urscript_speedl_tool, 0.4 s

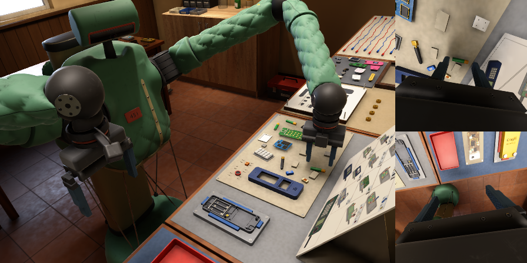R -214 399 435, 0 100 0, -57 0 -82, 110. L 311 617 731, 0 100 0, 89 0 -46, 54. Camera 659, -6 54 84, 99 11 0

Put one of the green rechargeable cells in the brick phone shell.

speedl(in_tool([0.000, 0.001, 0.001, 0.00, 0.00, 0.00]), a=5) # right
rq_move(0) # right
speedl(in_tool([-0.004, -0.002, 0.002, 0.00, 0.00, 0.00]), a=5) # left
rq_move(131) # left
